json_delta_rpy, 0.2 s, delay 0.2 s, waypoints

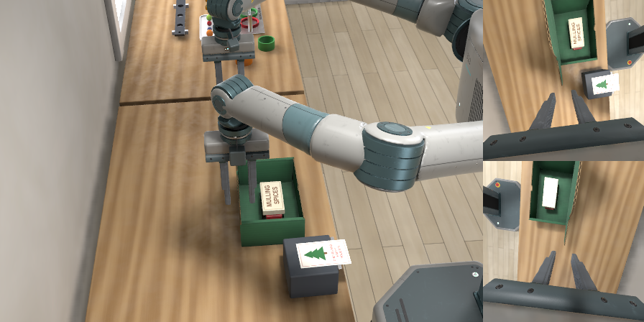R 688 -200 237, 0 0 -100, 100 0 0, 40. L 685 196 237, 0 0 -100, -100 0 0, 41. Base. Camera 691 1302 1227, -1 -78 -63, -100 5 -5

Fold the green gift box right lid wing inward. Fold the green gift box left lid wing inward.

{"right": {"position": {"x": -1.2, "y": 35.8, "z": -34.4}, "rotation": {"roll": -0.2, "pitch": 0.1, "yaw": 0.5}}, "left": {"position": {"x": 1.0, "y": -35.1, "z": -34.3}}, "base": {"forward": 0.2, "left": 0.0, "turn_left": 0.0}}
